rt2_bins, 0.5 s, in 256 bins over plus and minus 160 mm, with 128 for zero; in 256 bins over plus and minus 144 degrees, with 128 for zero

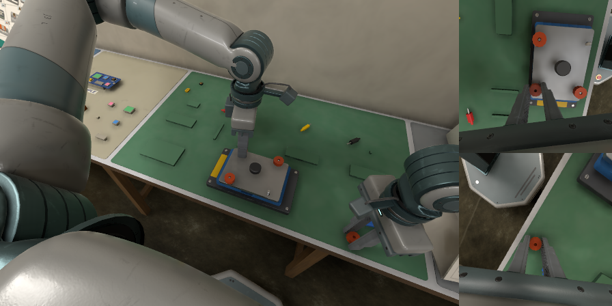R 382 -137 14, 0 0 -100, 87 49 0, 24. L 461 183 57, 0 0 -100, -94 -33 0, 24. Base. Camera 121 37 512, 54 30 -79, 48 -88 0

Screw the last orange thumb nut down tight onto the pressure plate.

0 128 128 128 128 128 128 218 128 128 128 128 128 134 178 128 128 128
